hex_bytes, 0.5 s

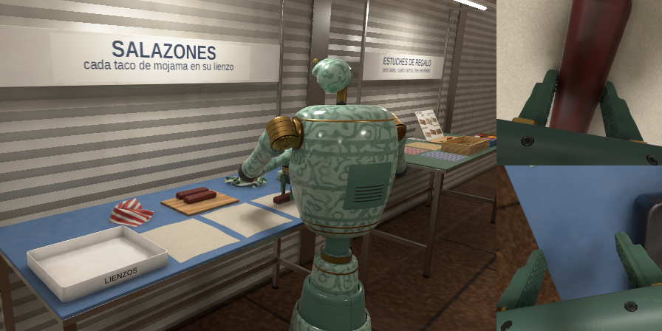R 459 543 1963, 0 100 0, -70 1 72, 72. L 204 618 1909, -1 100 1, 70 1 -71, 44. Base. Camera 643, 1 24 97, 100 -2 0

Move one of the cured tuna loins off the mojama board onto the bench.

8008008008008008005867FE80A82C800800800A13800800800
